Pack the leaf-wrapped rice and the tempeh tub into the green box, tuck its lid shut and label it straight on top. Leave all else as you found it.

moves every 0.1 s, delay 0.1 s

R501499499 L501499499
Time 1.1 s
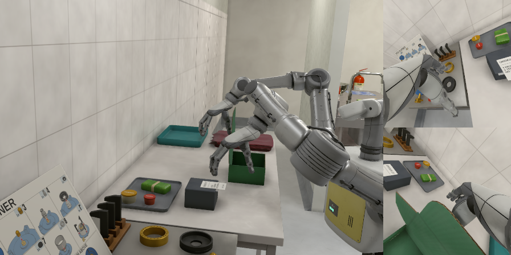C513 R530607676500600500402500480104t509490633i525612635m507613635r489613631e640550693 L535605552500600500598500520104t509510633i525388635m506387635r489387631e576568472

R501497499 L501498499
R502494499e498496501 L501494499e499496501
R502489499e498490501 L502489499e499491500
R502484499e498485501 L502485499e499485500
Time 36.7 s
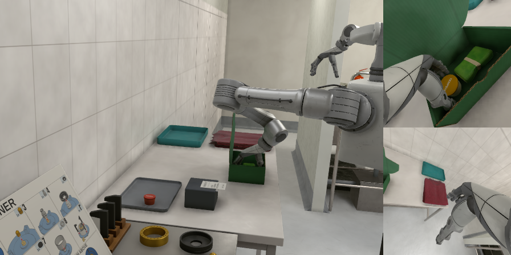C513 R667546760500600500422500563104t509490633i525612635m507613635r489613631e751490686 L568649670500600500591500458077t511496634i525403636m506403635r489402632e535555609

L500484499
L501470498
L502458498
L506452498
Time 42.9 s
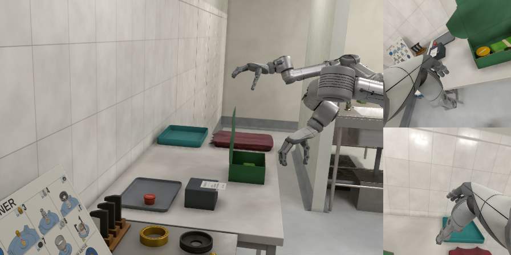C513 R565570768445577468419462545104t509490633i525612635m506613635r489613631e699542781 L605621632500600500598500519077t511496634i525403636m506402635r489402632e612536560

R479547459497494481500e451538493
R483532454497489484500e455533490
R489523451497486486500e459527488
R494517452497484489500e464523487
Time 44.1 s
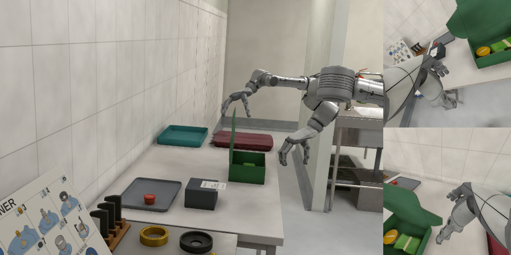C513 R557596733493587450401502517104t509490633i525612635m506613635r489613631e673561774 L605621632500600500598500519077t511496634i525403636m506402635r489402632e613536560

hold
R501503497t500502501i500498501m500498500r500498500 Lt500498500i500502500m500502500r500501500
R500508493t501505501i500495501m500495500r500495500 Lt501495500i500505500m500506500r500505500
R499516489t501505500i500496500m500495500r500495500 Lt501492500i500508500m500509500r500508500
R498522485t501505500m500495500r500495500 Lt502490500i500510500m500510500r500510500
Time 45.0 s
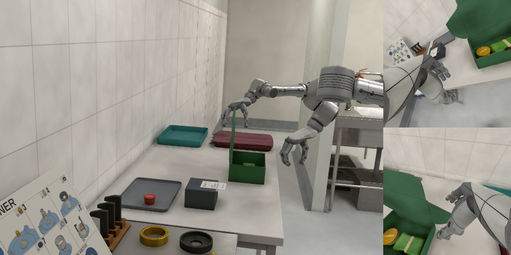C513 R556609725493587451401502517087t510501634i524605637m506603635r489603631e670569772 L605621632500600500598500519041t514479634i525421636m506422635r489420632e612536560

R501505495t501505500m500495500r500495500 Lt500498500i500504500m500504500r500505500
Rt501505500m500495500r500495500 Lt500497500
Rt501505500m500495500r500495500 Li500503500
Rt501505500m500495500r500495500 Lt500493499i500505499m500503499
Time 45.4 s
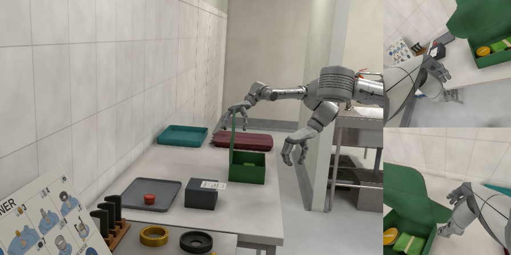C513 R555611724493587450401502517081t511507634i524610636m506596635r489596631e670570772 L605621632500600500598500519033t514474634i525426636m506425635r489425632e612536560

Rt501505500m500495500r500495500 Lt500499500i500500499m501500500
Rt501504500m500495500r500495500 Li500498500m500499500
Rt501504500m500495500r500495500
R500498499t501504500m500495500r500495500 L501499498
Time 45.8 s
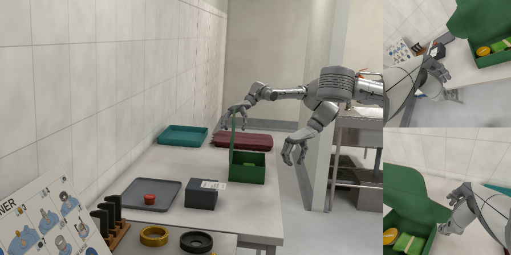C513 R555611724493587450401502517073t512511634i524610636m506591635r489591631e670570772 L605621632500600500598500519031t515473634i525426635m507426635r489425632e612536560

Rt501504500m500495500r500495500
Rm500495500r500495500
Rt501503500m500495500r500495500 L501500499
Rt500503500m500495500r500495500
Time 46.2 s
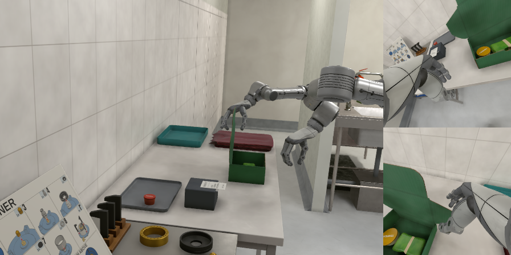C513 R555611724493587450401502517066t513515634i524610635m506585635r489585631e670570772 L605621632500600500598500519032t515473634i525425635m506425635r489425632e613536560

Rm500495500r500495500
Rt500503500m500495500r500495500 L502499499
Rm500495500r500495500 L504500501503498498500
Rt500503500m500495500r500495500 L509500506507495495500
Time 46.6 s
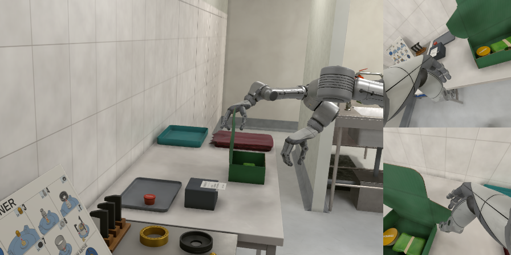C513 R555611724493587450401502517060t513519634i524610635m506578635r489578631e670570772 L605622632500600500598500519032t515473634i525425635m506425635r489425632e612536560

Rt500503500m500495500r500495500 L514500510510491492500e499506498
Rm500495500r500495500 L519500515514487488500e499507497
Rt500502500m500495500r500495500 L523498520518483484500e499512493
Rt500502500m500495500r500495500 L526493524521479480500e499517489
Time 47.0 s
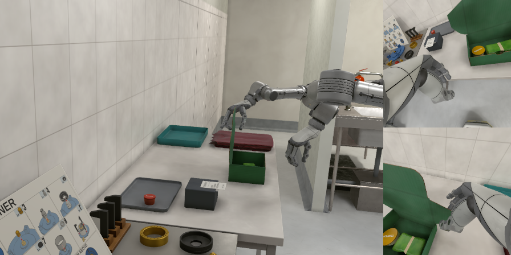C513 R555611724493587450401502517053t514522634i524610635m506571635r489571631e670570772 L614622640515596523591477535032t515473634i525425635m506425635r489425632e612540558

Rt500502500m500495500r500495500 L528486528524474476500e499521485
Rt500503500m500495500r500495500 L528479531526470472500e500525484
Rm500495500r500495500 L526470534527465467500e501525482
Rt500503500m500495500r500495500e496502498 L522459535527461461500e503527482
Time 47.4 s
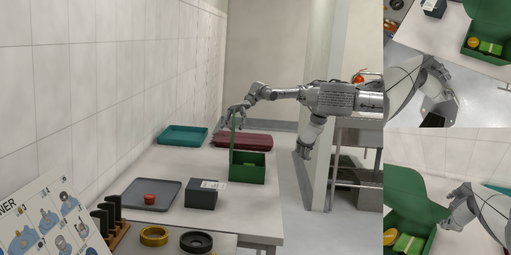C513 R555611724493587450401502517047t514524634i524610635m506565635r489565631e670569772 L626612655530570565552431551032t515473634i525425635m506425635r489425632e612548553

Rm500495500r500495500 L515446535527458455500e503529482
Rt500503501m500495500r500495500 L506434533527456449500e505531481
Rm500495500r500495500 L495422531527455442500e505532483
Rt501504500m500495500r500495500 L482411527528456436500e506530486
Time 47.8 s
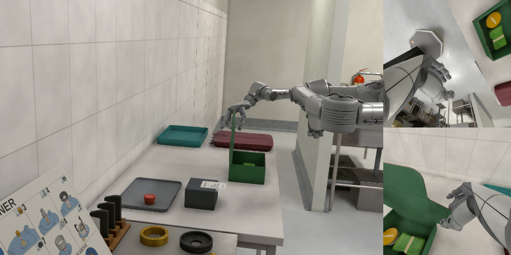C513 R555610724493587450401502517041t515527635i524610635m506559636r489559631e670569772 L627583672508522597461411523032t515473634i525425635m506425635r489425632e613558546

Rt501506500m500496500 L470407525529460433500e504529495
L460407524529466435500e501520505
Rt501504500 L455419523527471440500e498516514
Rt501505500 L452432523525474446500e496511522
